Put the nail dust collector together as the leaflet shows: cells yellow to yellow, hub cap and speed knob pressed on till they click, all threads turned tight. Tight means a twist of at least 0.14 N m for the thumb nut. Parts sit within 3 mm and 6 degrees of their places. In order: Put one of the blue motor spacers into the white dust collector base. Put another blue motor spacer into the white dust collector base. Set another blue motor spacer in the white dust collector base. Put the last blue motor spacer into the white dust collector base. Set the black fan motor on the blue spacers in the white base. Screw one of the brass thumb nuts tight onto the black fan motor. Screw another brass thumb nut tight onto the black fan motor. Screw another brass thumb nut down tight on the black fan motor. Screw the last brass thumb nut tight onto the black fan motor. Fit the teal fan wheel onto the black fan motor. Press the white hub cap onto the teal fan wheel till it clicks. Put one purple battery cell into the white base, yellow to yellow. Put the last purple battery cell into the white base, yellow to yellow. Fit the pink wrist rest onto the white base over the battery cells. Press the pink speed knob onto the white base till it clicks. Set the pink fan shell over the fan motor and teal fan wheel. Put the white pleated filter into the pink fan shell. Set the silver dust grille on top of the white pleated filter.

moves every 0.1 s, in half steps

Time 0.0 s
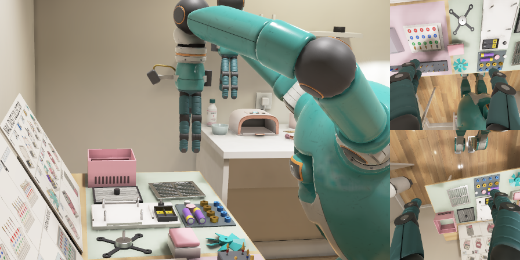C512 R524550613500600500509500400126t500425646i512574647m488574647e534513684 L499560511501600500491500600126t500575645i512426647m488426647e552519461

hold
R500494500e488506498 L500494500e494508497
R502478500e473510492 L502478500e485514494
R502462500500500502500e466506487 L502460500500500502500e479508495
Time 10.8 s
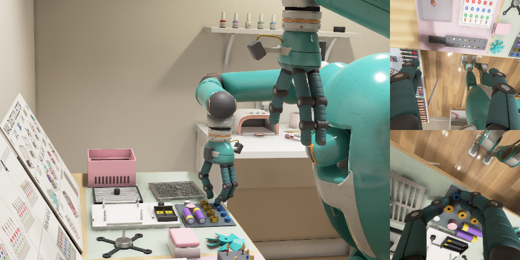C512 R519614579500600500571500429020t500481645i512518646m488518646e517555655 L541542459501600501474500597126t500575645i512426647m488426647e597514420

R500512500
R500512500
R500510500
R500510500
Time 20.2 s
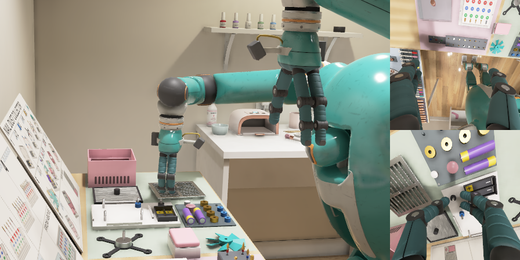C512 R492605568499600500496500400020t500481645i512517646m488518646e509554641 L541542459501600501474500597126t500575645i512426647m488426647e597514420

R625524513500462498500e514508529
R611528512500466498500
R591528509500472498500
R563522505502482498500
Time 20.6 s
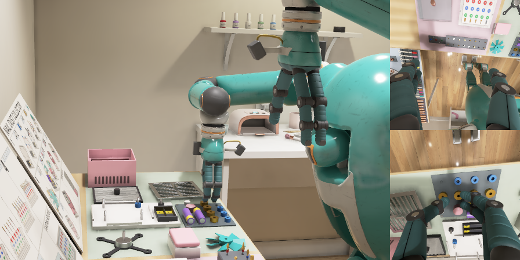C512 R516610571499600500521500402020t500481645i512517646m488518646e512557646 L541542459501600501474500597126t500575645i512426647m488426647e597514420

R536512503502490498500
R518506501500494498500
hold
hold
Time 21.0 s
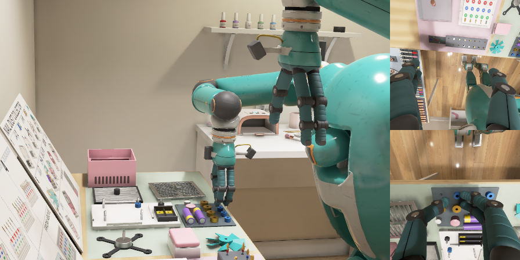C512 R521612571500600500526500403020t500481645i512517646m488518646e512558646 L541542459501600501474500597126t500575645i512426647m488426647e597514420

hold
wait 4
R502504500
R504506498
R502508498
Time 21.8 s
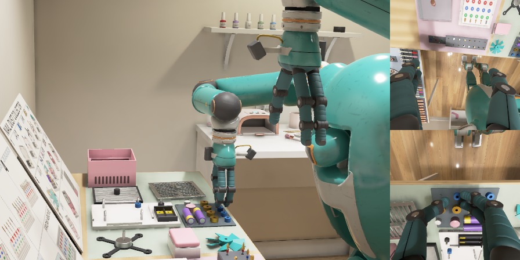C512 R522613571500600500526500403020t500481645i512517646m488518646e512559645 L541542459501600501474500597126t500575645i512426647m488426647e597514420

R500510500
R500512500
R500512500
R500510500
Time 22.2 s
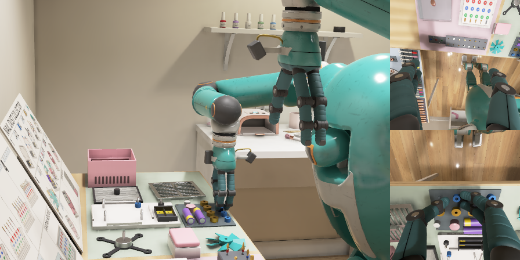C512 R522615571500600500526500403020t500481645i512517646m488518646e512560645 L541542459501600501474500597126t500575645i512426647m488426647e597514420

R500510500
R500512500
R500510500
R500500500
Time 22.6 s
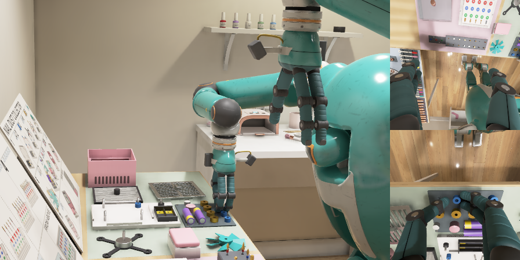C512 R522616571499600500526500403020t500481645i512517646m488517646e512561645 L541542459500600501474500597126t500575645i512426647m488426647e597514420

Ri500501501
hold
hold
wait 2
R500502500t500505500i500496500m500496500
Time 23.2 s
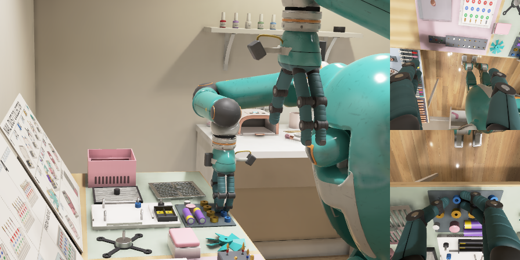C512 R522616571500600500526500403020t500481645i512517646m488518646e512561645 L541542459501600501474500597126t500575645i512426647m488426647e597514420

R500504500
Rt500505500i500495500m500496500
Rt500505500i500496500m500496500
Rt500501500i500501500m500501500
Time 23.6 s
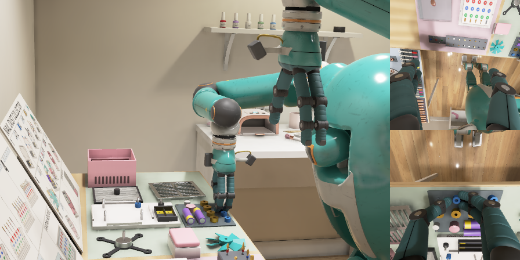C512 R522616571500600500526500403010t500486645i512513646m488513646e512561645 L541542459501600501474500597126t500575645i512426647m488426647e597514420

Rt500504498i500498499m500497499
Rt500506497i500495498m500495498
Rt500508497i500494498m500493498
hold
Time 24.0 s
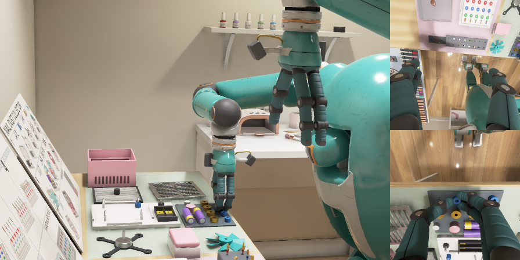C512 R522617571500600500526500403006t500489644i512511645m488512646e512561645 L541542459501600501474500597126t500575645i512426647m488426647e597514420

hold
R500496500
R498490498
R489476493500502500500
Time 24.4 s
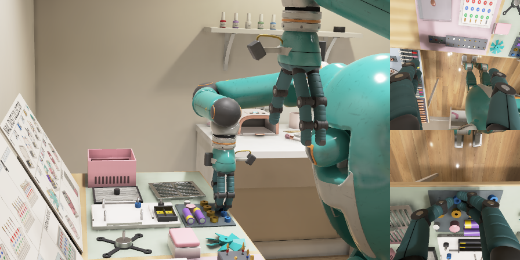C512 R522616571500600500526500403004t500490644i512511645m488510646e512561645 L541542459501600501474500597126t500575645i512426647m488426647e597514420

R477464486
R454454475500506500500
R431452463500508500500
R408460451500510500500
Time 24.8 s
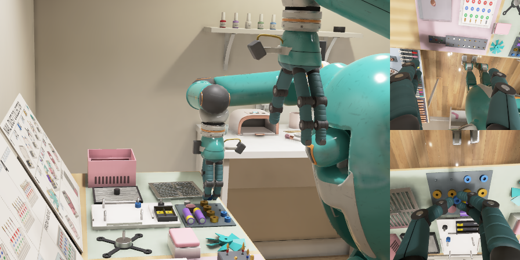C512 R512607566500600500522500402004t500490644i512511645m488510646e509556640 L541542459501600500474500597126t500575645i512426647m488426647e597514420

R393472442500512500500
R387486438500512500500
R389498440500512502500
R402510447500510502500
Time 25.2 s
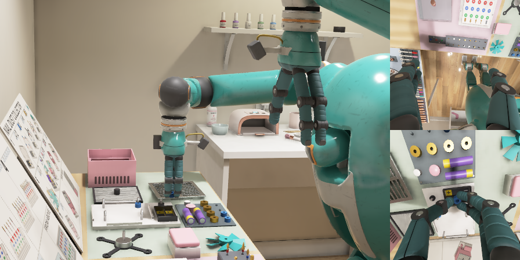C512 R489603553501600500513500401004t500490644i512511645m488510646e504554625 L541542459501600500474500597126t500575645i512426647m488426647e597514420

R418520456500508502500
R444520470500506502500
R467516482
R483508491
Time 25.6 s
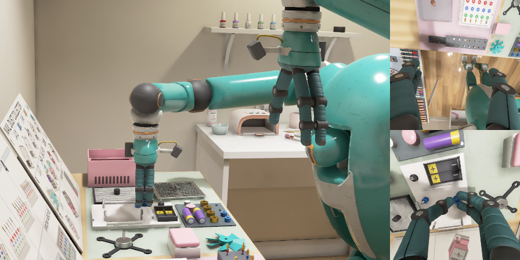C512 R476607545501600501509500400004t500490644i512511645m488510646e503555615 L541542459501600500474500597126t500575645i512426647m488426647e597514420

hold
hold
hold
hold
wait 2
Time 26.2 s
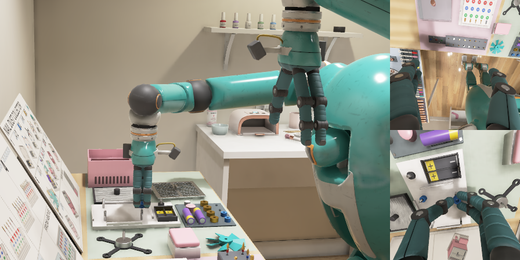C512 R475607545500600500509500400004t500490644i512511645m488510646e503555615 L541542459501600501474500597126t500575645i512426647m488426647e597514420

R500500502
R500500504
R500502504
R500508502
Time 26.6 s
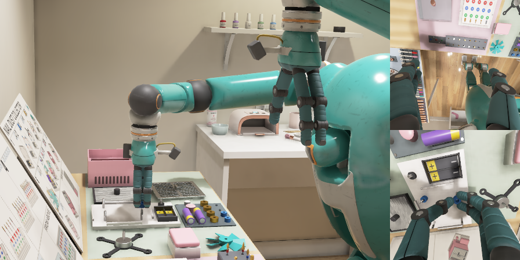C512 R475607546500600500509500400004t500490644i512511645m488510646e503555615 L541542459501600501474500597126t500575645i512426647m488426647e597514420

R500510500
R500510500
R500510500
R500512500
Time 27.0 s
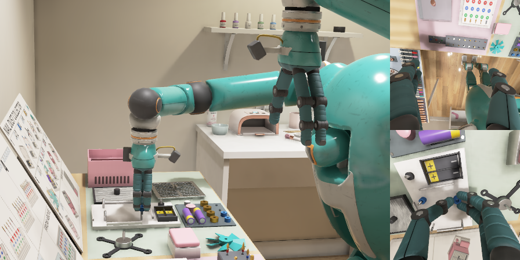C512 R475609546500600500509500400004t500490644i512511645m488510646e503556615 L541542459501600501474500597126t500575645i512426647m488426647e597514420

R500512500
R500512500
R500512500
R500510500
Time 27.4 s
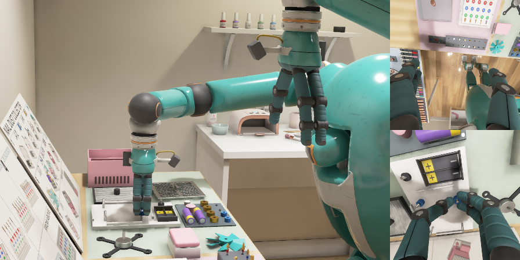C512 R475612546500600500509500400004t500490644i512511645m488510646e503558615 L541542459501600501474500597126t500575645i512426647m488426647e597514420

R500510500
R500510500
R500510500
R500510500
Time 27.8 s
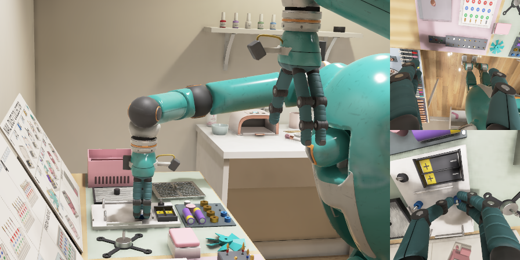C512 R475614546500600500509500400004t500490644i512511645m488510646e503559615 L541542459501600501474500597126t500575645i512426647m488426647e597514420

R500512500
R500512500
R500500500
hold
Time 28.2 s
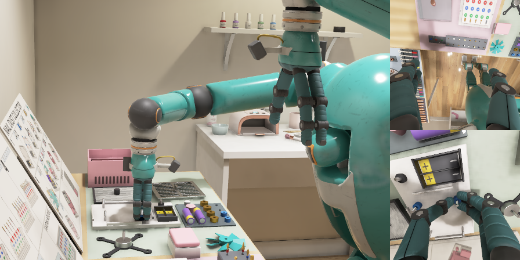C512 R475615545500600500509500400004t500490644i512511645m488510645e503559615 L541542459501600501474500597126t500575645i512426647m488426647e597514420

hold
hold
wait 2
Ri500495499
Rt500503499i500498500m500499500
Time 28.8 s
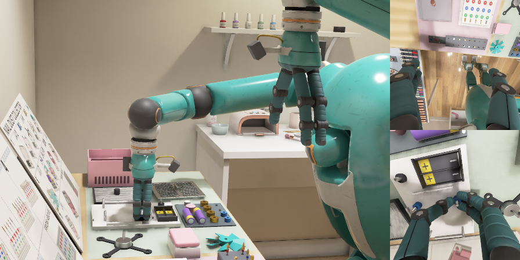C512 R475615545500600500509500400004t500490644i512511646m488510646e503559615 L541542459501600501474500597126t500575645i512426647m488426647e597514420

Rt500496500i500503500m500504500
Rt500492501i500506501m500507501
Rt500492501i500507501m500507501
Rt500494501i500507501m500507501
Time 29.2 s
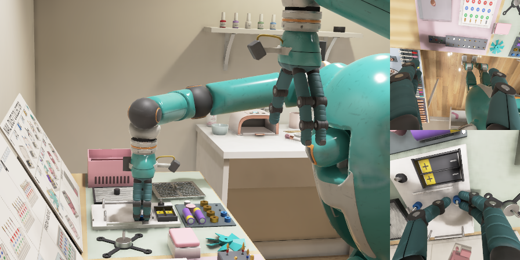C512 R475615545500600500509500400016t500483645i512515646m488515646e503559615 L541542459501600501474500597126t500575645i512426647m488426647e597514420

Rt500496501i500506501m500506501
R500498500t500498501i500505501m500505501
R500492500t500499500
R500482500i500501501m500501501
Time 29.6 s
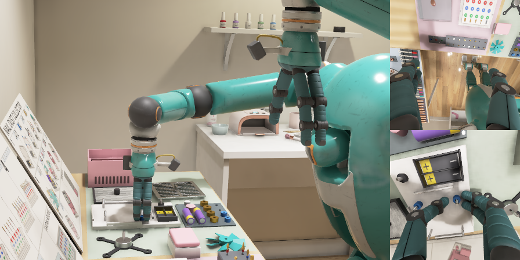C512 R475614545500600500509500400023t500480646i512520647m488520647e503559615 L541542459501600501474500597126t500575645i512426647m488426647e597514420

R500472500t500501500i500498500m500499500
R506466502m500498500
R514466505
R537474513500496500500
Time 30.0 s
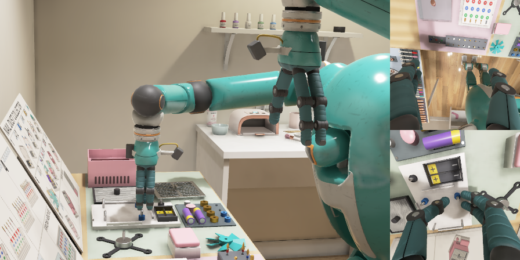C512 R478606546500600500509500400021t500481646i512519647m488519647e503556616 L541542459501600501474500597126t500575645i512426647m488426647e597514420

R560482520500494500500
R588494529500492500500
R609502536500488500500
R621514541500486498500
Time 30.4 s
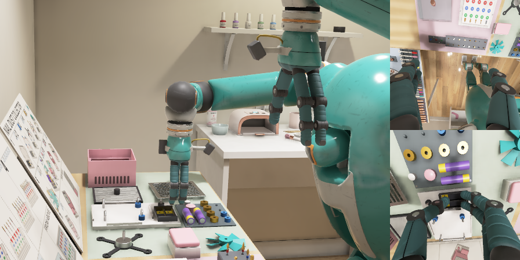C512 R498605553499600500517500401021t500481646i512519647m488519647e505557626 L541542459501600501474500597126t500575645i512426647m488426647e597514420

R623522541500488498500e516514547
R611528536500490498500
R592528529502490498500
R566522521502492498500
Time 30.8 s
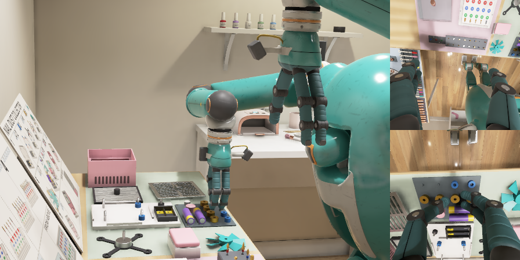C512 R520611561499600500524500403020t500481646i512519647m488519647e508561634 L541542459501600501474500597126t500575645i512426647m488426647e597514420

R541514513
R519506507
R506502502
hold
hold
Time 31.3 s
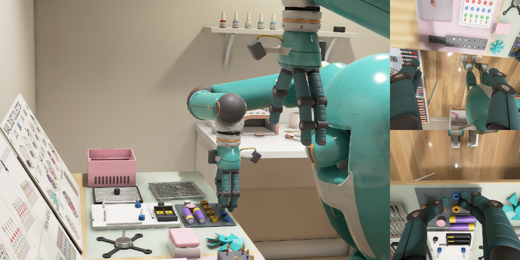C512 R524612562500600500525500403020t500481646i512519647m488519647e508563635 L541542459501600501474500597126t500575645i512426647m488426647e597514420

R500500500
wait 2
R500502500
R500504500
R500508502
R500510502
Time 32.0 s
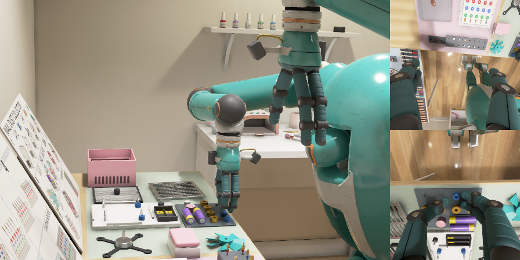C512 R524613562500600500525500403020t500481646i512519647m488519647e509563635 L541542459501600501474500597126t500575645i512426647m488426647e597514420

R500510500
R500510500
R500512500
R500512500
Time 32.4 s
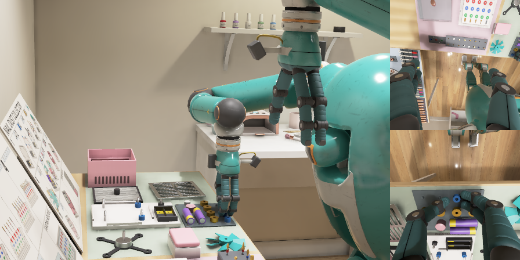C512 R524615562500600500525500403020t500481646i512519647m488519647e509564635 L541542459501600501474500597126t500575645i512426647m488426647e597514420

R500512500
R500510500
R500500500
hold
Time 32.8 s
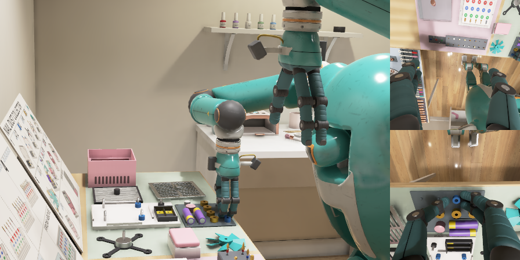C512 R524616562500600500525500403020t500481646i512518647m488518647e509565636 L541542459501600501474500597126t500575645i512426647m488426647e597514420

hold
hold
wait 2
R500502500t500506500i500495500m500494500
R500504500
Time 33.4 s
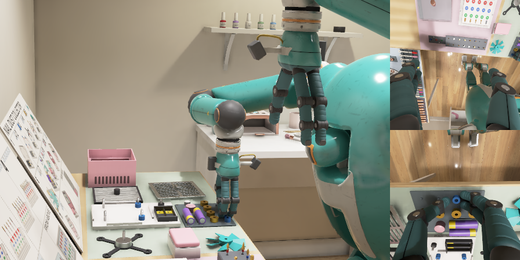C512 R524616562500600500525500403015t500484646i512516647m488516647e509565635 L541542459501600501474500597126t500575645i512426647m488426647e597514420

Rt500506500i500495500m500494500
Rt500501500i500498500m500498500
Rt500504498i500497499m500497499
Rt500507497i500495498m500495498
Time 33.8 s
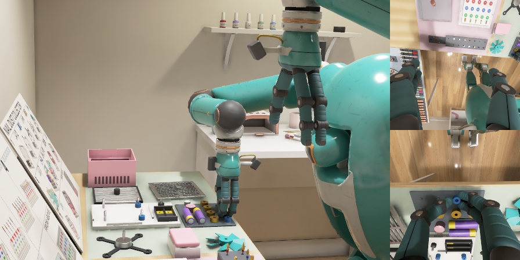C512 R524616562500600500525500403008t500488645i512513646m488512646e509565635 L541542459501600501474500597126t500575645i512426647m488426647e597514420

Rt500509497i500494498m500493498
Rt500507497m500494498
Rt500507497
Ri500495498
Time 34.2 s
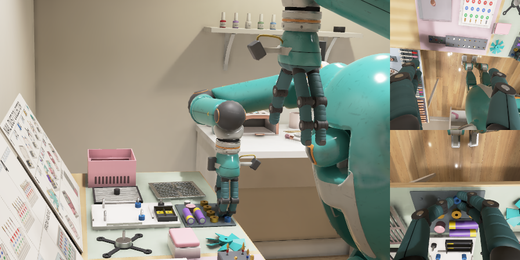C512 R524616562500600500525500403004t500490644i512511646m488511646e509565635 L541542459501600501474500597126t500575645i512426647m488426647e597514420

Rm500495498
R500498500
R500492500
R498482500500498500500t500505498i500496499m500496499
R492474501
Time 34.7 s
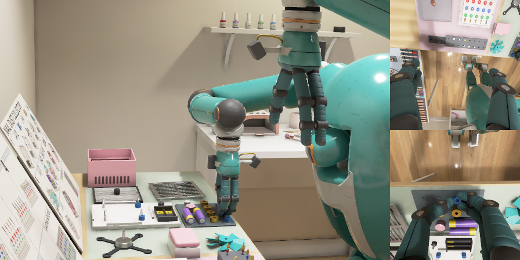C512 R523615562500600500525500403004t500490644i512511646m488510646e509564635 L541542459501600501474500597126t500575645i512426647m488426647e597514420

R472466500500494500500
R448462500500490500500
R418462500500484500500
R396464500500478500500
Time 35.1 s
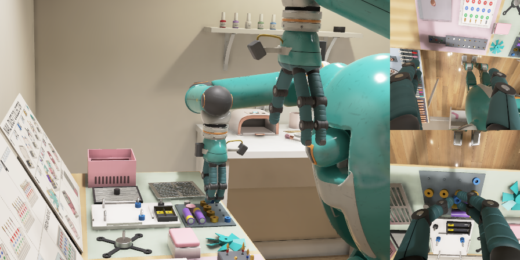C512 R513607562500600500533500405004t500490644i512511646m488511646e508558637 L541542459501600501474500597126t500575645i512426647m488426647e597514420

R382470499500476500500
R374478499500474500500
R370488500500474500500
R370498500500474502500t500506498i500495498m500495498
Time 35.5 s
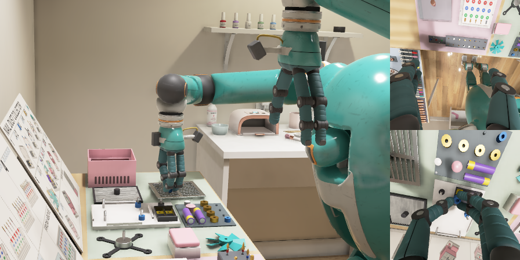C512 R490602562501600500548499412004t500490644i512511646m488511646e506553634 L541542459501600500474500597126t500575645i512426647m488426647e597514420

R372508500500472502500
R376514499502474502500
R390520498502476502500
R408522499500480502500
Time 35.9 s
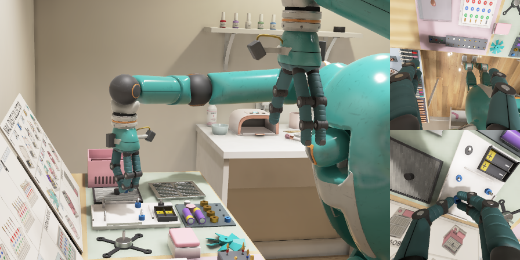C512 R460605561501600500565499424004t500490645i512511646m488510646e503552622 L541542459501600500474500597126t500575645i512426647m488426647e597514420

R436518501500486504500t500505498
R462512499500492504500i500496499m500496499
R484506499
R494502498
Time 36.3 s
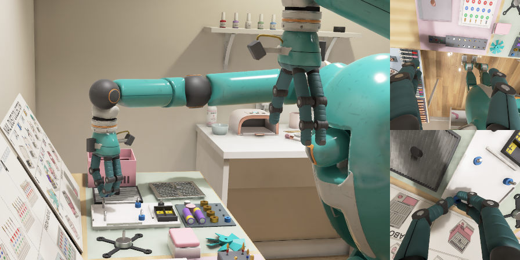C512 R450607561501600500570500429004t500490645i512511646m488510646e502552615 L541542459501600500474500597126t500575645i512426647m488426647e597514420

hold
Rt500504499i500496499m500497499
Ri500497499
Rt500503499
